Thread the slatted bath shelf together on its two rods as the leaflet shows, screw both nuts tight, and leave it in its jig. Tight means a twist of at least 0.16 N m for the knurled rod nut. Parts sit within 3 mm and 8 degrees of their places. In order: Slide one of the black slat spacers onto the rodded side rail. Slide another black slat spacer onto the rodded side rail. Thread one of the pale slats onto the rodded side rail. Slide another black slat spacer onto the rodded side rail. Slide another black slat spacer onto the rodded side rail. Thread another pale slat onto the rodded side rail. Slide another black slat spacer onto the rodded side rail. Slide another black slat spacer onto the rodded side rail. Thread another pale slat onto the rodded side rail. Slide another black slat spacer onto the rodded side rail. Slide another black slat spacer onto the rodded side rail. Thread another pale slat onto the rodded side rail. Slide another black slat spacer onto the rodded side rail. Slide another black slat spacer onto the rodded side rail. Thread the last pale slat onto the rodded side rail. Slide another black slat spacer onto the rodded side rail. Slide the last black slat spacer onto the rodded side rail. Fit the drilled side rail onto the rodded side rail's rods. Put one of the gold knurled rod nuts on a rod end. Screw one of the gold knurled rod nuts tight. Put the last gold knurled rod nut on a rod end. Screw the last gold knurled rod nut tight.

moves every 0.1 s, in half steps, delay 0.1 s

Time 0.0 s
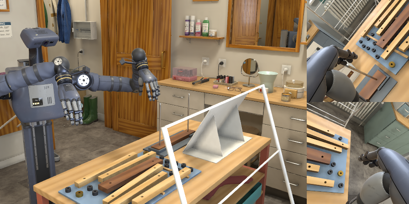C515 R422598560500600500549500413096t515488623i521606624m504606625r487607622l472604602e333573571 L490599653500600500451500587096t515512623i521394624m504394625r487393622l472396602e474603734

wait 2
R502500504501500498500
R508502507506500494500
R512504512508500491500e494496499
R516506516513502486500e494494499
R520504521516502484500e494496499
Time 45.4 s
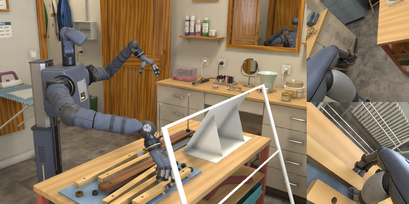C515 R510660540490599488577500436026t515526624i524567625m507567626r490540566l479539559e416598568 L493599795500600500401500515096t515512623i521394624m504394625r487393622l472396602e419603833

Rt501510498i499496499m500496498r500500499
Rt502523494i499492498m499493497r500500497l500500497
Rt503531490i498488496m499490495
R500498500t502528491i498487496m499488495r500500497
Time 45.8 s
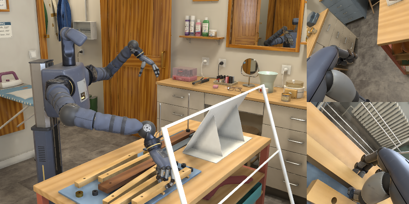C515 R510660540490599488577500436023t515527624i524565625m506565625r490540564l479540558e416598568 L493599795500600500401500515096t515512623i521394624m504394625r487393622l472396602e419603833

R500486500t502528490i498485495m499486494r500500497l501500498
R500470500t502527490l501501498
R499448502r500500497l501501498
R495432509r500500497l500500498
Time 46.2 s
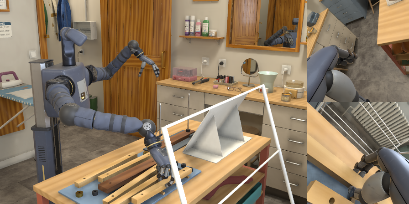C515 R510654540490599488577500436022t515528624i523565625m505565625r490540561l479540555e416596567 L493599795500600500401500515096t515512623i521394624m504394625r487393622l472396602e419603833

R486418524
R478412542r500501497l500500498
R469416561e473470487
R464424574e473470491
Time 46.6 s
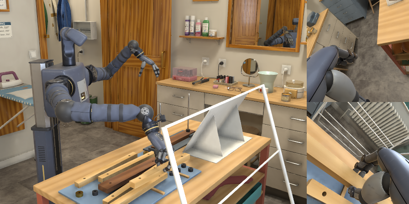C515 R507639547490599488577499436022t515528624i523565625m505565625r491540558l479540553e410590565 L493599795500600500401500515096t515512623i521394624m504394625r487393622l472396602e419603833

R459430578r499501499l500501499
R459430578
R461428579
R460430581r500502499l500501499
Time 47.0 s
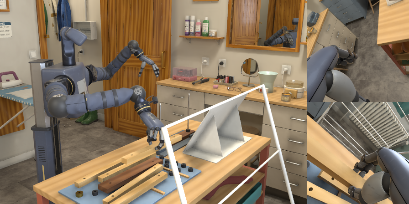C515 R498623563491599487577499436022t515528624i523565625m505565625r490541556l478541552e406586564 L493599795500600500401500515096t515512623i521394624m504394625r487393622l472396602e419603833

R460428581
R460428581
R463430583502498501500
R469434586e525466512
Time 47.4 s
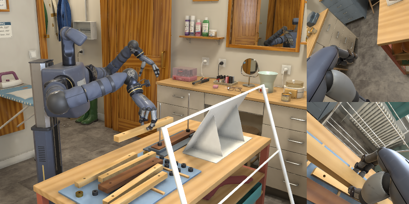C515 R490608580491599487577499436022t515528624i523565625m505565625r490543556l478542551e407582564 L493599795500600500401500515096t515512623i521394624m504394625r487393622l472396602e419603833

R485442593
R504450600e559456530
R530468603e570442543
R547482602e570430555
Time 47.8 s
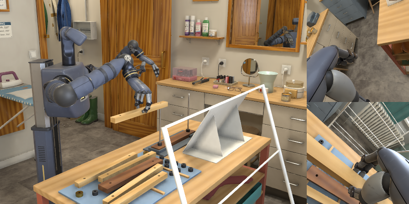C515 R488597599491599488577499437022t515528624i523565625m505565625r490543556l478542551e418572570 L493599795500600500401500515096t515512623i521394624m504394625r487393622l472396602e419603833

R559494597e570436562
R561498594e568442570
R565500591e570456575
R565500591e570472578
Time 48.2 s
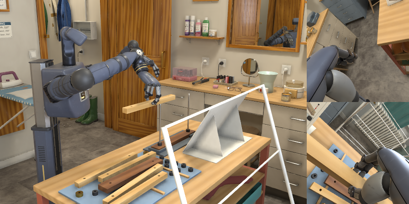C515 R500596620490599488577500436022t515528624i523565625m505565625r490543556l478542551e433560585 L493599795500600500401500515096t515512623i521394624m504394625r487393622l472396602e419603833

R565502591e571486581
R565502591t501527490i498484495e566492585
R564502593e561496591
R562502592e555500597
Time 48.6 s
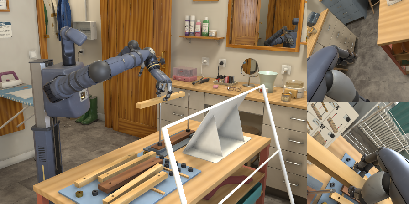C515 R514596639490599488577500436022t515528624i523565625m505565625r490543556l478542551e447558604 L493599795500600500401500515096t515512623i521394624m504394625r487393622l472396602e419603833

R562500589e548502600
R559500585e541504600
R552500574e532506593
R542502559
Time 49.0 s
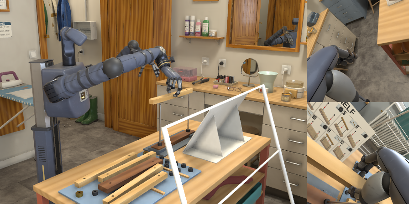C515 R527597658490599488577500436022t514528624i523565625m505565625r490543556l478542551e456559625 L493599795500600500401500515096t515512623i521394624m504394625r487393622l472396602e419603833

R531500541
R521500528
R509498512
R502498504
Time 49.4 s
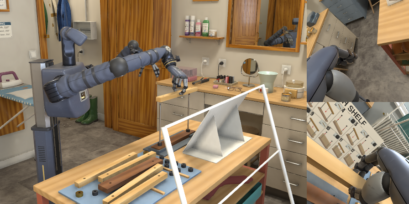C515 R533597667490599488577500436022t514528624i523565625m505565625r490543556l478542551e459560635 L493599795500600500401500515096t515512623i521394624m504394625r487393622l472396602e419603833

hold
hold
R485504503503500499500
R471508506504502498500
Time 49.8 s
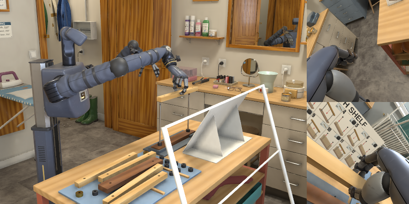C515 R533597667490599489577500437022t514528624i523565625m505565625r490543556l478542551e458560634 L493599795500600500401500515096t515512623i521394624m504394625r487393622l472396602e419603833

R475508504
R487504502
R496504502
R499506502
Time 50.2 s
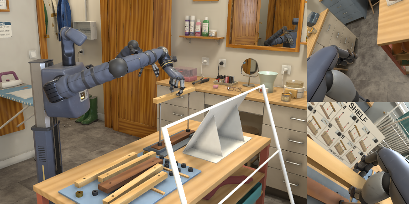C515 R529599668491599490577500436022t514528624i523565625m505565625r490543556l478542551e458560631 L493599795500600500401500515096t515512623i521394624m504394625r487393622l472396602e419603833

R500508500
R501508498
R499506497
R498506499
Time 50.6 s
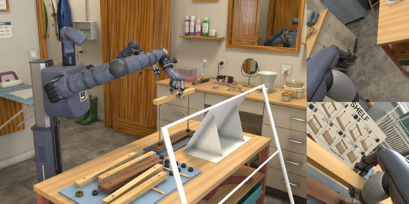C515 R529601668491599490577500436022t514528624i523565625m505565625r490543556l478542551e458561630 L493599795500600500401500515096t515512623i521394624m504394625r487393622l472396602e419603833

hold
hold
hold
R500502500
R500504500
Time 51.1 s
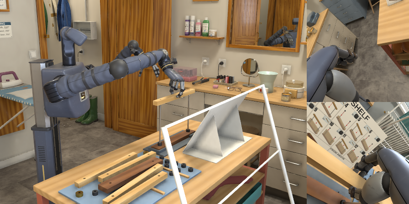C515 R529601668491599490577500436022t514528624i523565625m505565625r490543556l478542551e459562630 L493599795500600500401500515096t515512623i521394624m504394625r487393622l472396602e419603833

R500506500
R498506499
R498508499
R498508499
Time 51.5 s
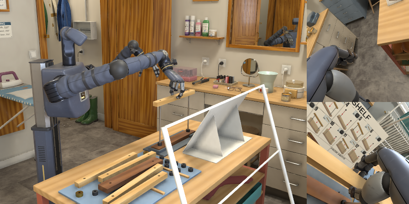C515 R529603668491599490577500436022t514528624i523565625m505565625r490543556l478542551e459562630 L493599795500600500401500515096t515512623i521394624m504394625r487393622l472396602e419603833

R500506500t504527490m500487495
R500504500
hold
R498500499
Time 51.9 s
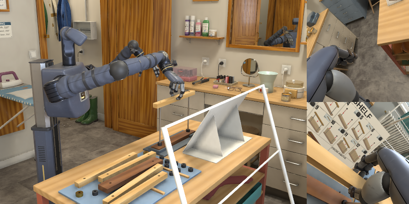C515 R529604668491599490577500436022t514528624i523565625m506565625r490543556l478542551e459563630 L493599795500600500401500515096t515512623i521394624m504394625r487393622l472396602e419603833

hold
hold
R500508500
R500518500e501502498
R500528500
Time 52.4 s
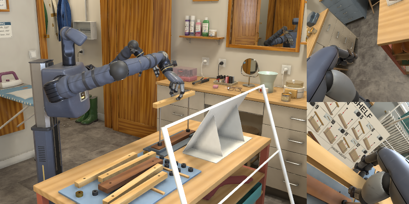C515 R529606668491599490577500436022t514528624i523565625m506565625r490543556l478542551e459563629 L493599795500600500401500515096t515512623i521394624m504394625r487393622l472396602e419603833

R500532500
R498536499
R498536499
R500528500
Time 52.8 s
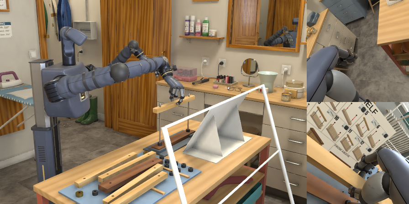C515 R529613668491599490577500436022t515528624i523565625m506565625r490543556l478542551e460567628 L493599795500600500401500515096t515512623i521394624m504394625r487393622l472396602e419603833

R500520500
hold
R499502502
hold
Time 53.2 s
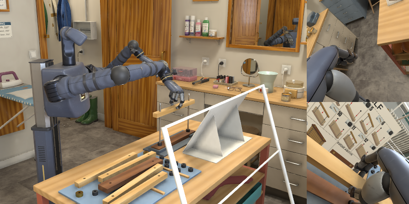C515 R529617668491599489577500436022t515528624i523565625m506565625r490543556l478542551e460568628 L493599795500600500401500515096t515512623i521394624m504394625r487393622l472396602e419603833

hold
R500506500
R500516500
R500528500
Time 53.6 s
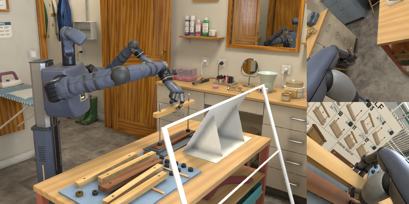C515 R529618668491599490577500436022t514528624i523565625m506565625r490543556l478542551e461569628 L493599795500600500401500515096t515512623i521394624m504394625r487393622l472396602e419603833

R498534499
R498538499e502514497
R500534500e501512498
R500528500e502508501
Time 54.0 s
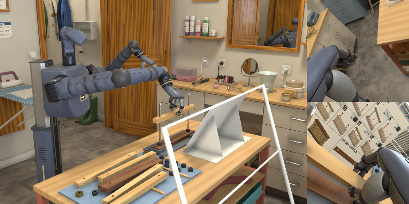C515 R529626668491599490577500436022t515528624i523565625m506565625r490543556l478542551e461573627 L493599795500600500401500515096t515512623i521394624m504394625r487393622l472396602e419603833

R500520500e501510498
R498510499
hold
hold
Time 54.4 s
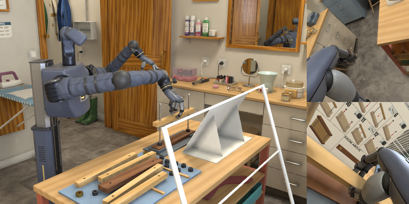C515 R529629668491599490577500436022t514528624i523565625m506565625r490543556l478542551e462574627 L493599795500600500401500515096t515512623i521394624m504394625r487393622l472396602e419603833

R500498500
R500500500
R500506500
R500516500
R498528499
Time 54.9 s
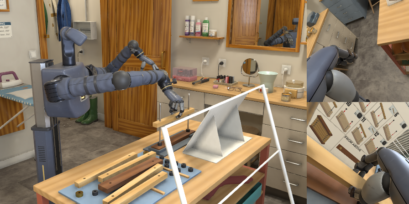C515 R529630668491599490577500436022t515528624i523565625m506565625r490543556l478542551e462575627 L493599795500600500401500515096t515512623i521394624m504394625r487393622l472396602e419603833

R498534499
R500536500
R500534500
R500528500
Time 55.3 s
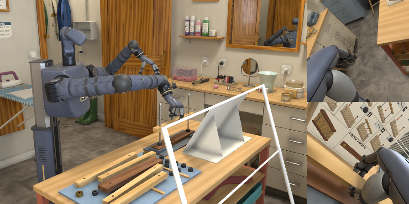C515 R529638668491599490577500436022t514528624i523565625m506565625r490543556l478542551e462579627 L493599795500600500401500515096t515512623i521394624m504394625r487393622l472396602e419603833

R500520500
R498510499
hold
hold
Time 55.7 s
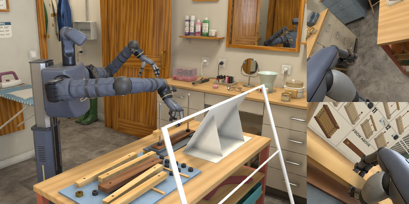C515 R529641668491599490577500436022t515528624i523565625m506565625r490543556l478542551e463581627 L493599795500600500401500515096t515512623i521394624m504394625r487393622l472396602e419603833

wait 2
R500508500
R500518500
R500528500e501508503
R500532500
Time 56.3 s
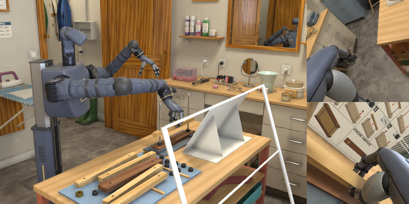C515 R529643668491599490577500436022t515528624i523565625m506565625r490543556l478542551e463582627 L493599795500600500401500515096t515512623i521394624m504394625r487393622l472396602e419603833

R499534502
R499536502
R500528500
R500520500t502521493i499488496m500490496
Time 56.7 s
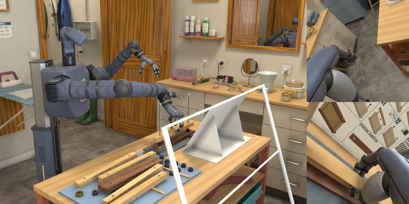C515 R529651668491599489577500436022t514528624i523565625m506565625r490543556l478542551e463586628 L493599795500600500401500515096t515512623i521394624m504394625r487393622l472396602e419603833

R498510499t501507498i500496499m500496499
Rt500499500i500501500m500501500
Rt500498500i499502500m500502500
R500498500t500497500i499503500m500503500
